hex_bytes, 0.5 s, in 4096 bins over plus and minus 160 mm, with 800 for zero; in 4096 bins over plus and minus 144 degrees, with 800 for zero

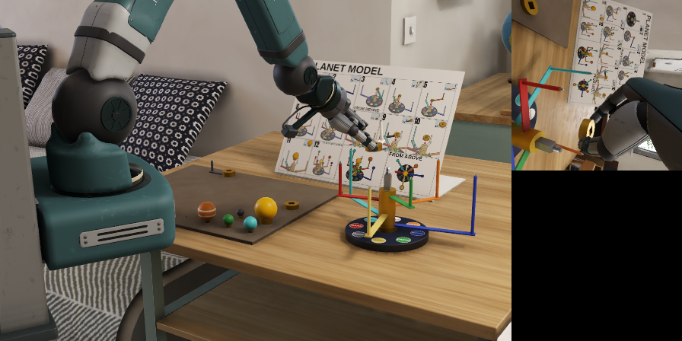R 208 369 1409, 73 69 -4, 5 0 100, 15, tips 15 25 124, 16 66 125, 6 45 63. Base. Camera 1372, -1 29 96, 100 3 0

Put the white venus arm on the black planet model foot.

7F26EF96681E80081EFEC800800800800800800800800800800800800
